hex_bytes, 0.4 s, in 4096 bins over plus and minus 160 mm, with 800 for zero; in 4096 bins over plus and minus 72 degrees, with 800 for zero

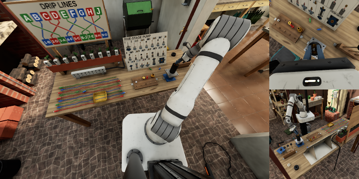R 387 569 638, -36 89 27, 60 0 80, 18. Base. Camera 788, 0 85 52, 100 0 0

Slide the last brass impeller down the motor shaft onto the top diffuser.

7FD8038048008008007A2800800800
